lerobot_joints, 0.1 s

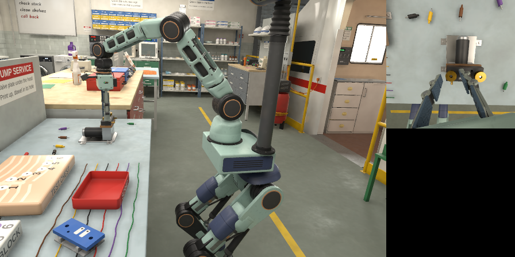R joints -1 33 -35 85 19 67 130, 526 -217 128, 1 -1 -100, 22 -97 1, 50. Torso joints 225. Base. Camera 397 1007 455, -21 -93 -31, -98 21 5
{"j1.pos": -0.7, "j2.pos": 32.8, "j3.pos": -35.2, "j4.pos": 85.0, "j5.pos": 19.4, "j6.pos": 67.5, "j7.pos": 129.8, "grip.pos": 36, "t1.pos": 224.6, "forward.pos": 0.0, "left.pos": 0.0, "turn_left.pos": 0.0}

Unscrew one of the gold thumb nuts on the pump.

{"j1.pos": -0.7, "j2.pos": 32.8, "j3.pos": -35.2, "j4.pos": 85.0, "j5.pos": 19.4, "j6.pos": 67.5, "j7.pos": 129.8, "grip.pos": 11, "t1.pos": 224.5, "forward.pos": -0.1, "left.pos": 0.0, "turn_left.pos": 0.0}
